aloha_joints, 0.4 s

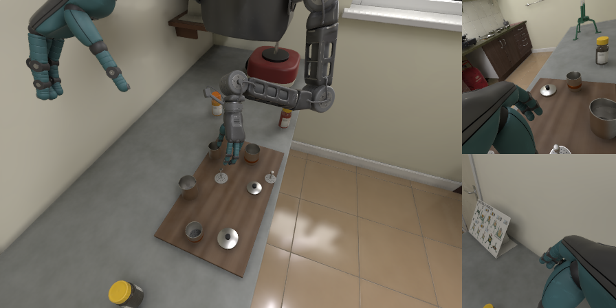R joints 104 10 -85 65 58 -99 125, 698 -45 503, 39 25 -89, 41 -91 -7, 96, tips 15 -12 123, 21 106 124, 4 106 125, -13 107 122. L joints 12 19 -47 121 -17 -98 90, 454 81 145, 21 -21 -95, -76 -65 -2, 73, tips 15 -2 125, 24 -91 126, 6 -91 125, -10 -41 66. Torso joints 540. Base. Camera 890 261 681, -62 -22 -76, -34 94 1
[0.205, 0.336, -0.813, 2.107, -0.288, -1.705, 1.578, 0.76, 0.015, -0.002, 0.125, 0.024, -0.091, 0.126, 0.006, -0.091, 0.125, -0.010, -0.041, 0.066, 1.815, 0.169, -1.483, 1.129, 1.012, -1.723, 2.174, 1.00, 0.015, -0.012, 0.123, 0.021, 0.106, 0.124, 0.004, 0.106, 0.125, -0.013, 0.107, 0.122, 0.540, 0.000, 0.000, 0.000]

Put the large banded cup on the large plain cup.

[-0.031, 0.448, -0.795, 2.323, -0.447, -1.841, 1.795, 0.77, 0.015, -0.002, 0.125, 0.024, -0.091, 0.126, 0.006, -0.091, 0.125, -0.010, -0.041, 0.066, 1.815, 0.169, -1.484, 1.130, 1.011, -1.723, 2.175, 1.00, 0.015, -0.012, 0.123, 0.021, 0.106, 0.124, 0.004, 0.106, 0.125, -0.013, 0.107, 0.122, 0.540, 0.000, 0.000, 0.000]
